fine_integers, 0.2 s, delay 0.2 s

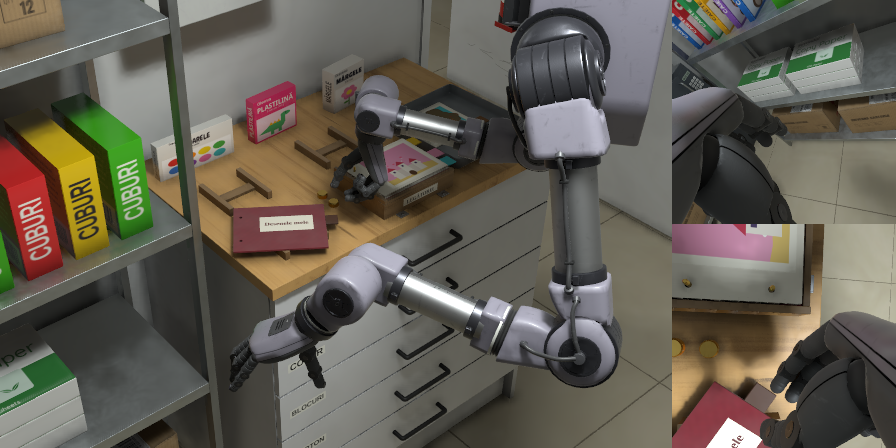R 420 -271 98, 67 21 -71, -68 -21 -71, 23, tips 15 28 124, 22 66 125, 5 66 125, -11 40 66, -27 38 59. L 381 347 179, 0 0 -100, -100 0 0, 96, tips 15 12 123, 26 -105 124, 5 -106 125, -16 -106 122, -40 -102 103. Base. Camera 66 1365 1239, 18 -79 -59, -98 -22 0
42015,-27072,9821,-19685,14464,-5965,2306,1521,2788,12439,2214,6581,12536,500,6608,12484,-1131,4009,6591,-2707,3774,5949,38133,34736,17897,22212,-22211,1,9600,1503,1197,12309,2592,-10542,12444,500,-10619,12530,-1612,-10633,12168,-3972,-10202,10318,0,0,0

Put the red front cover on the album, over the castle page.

42869,-26837,3559,-19686,14456,-5967,2306,1532,2803,12438,2230,6645,12539,500,6605,12487,-1148,4007,6601,-2734,3768,5958,38119,34754,17903,22213,-22211,-2,9600,1500,1194,12310,2592,-10540,12445,500,-10616,12531,-1611,-10633,12168,-3972,-10201,10319,3,-4,-1
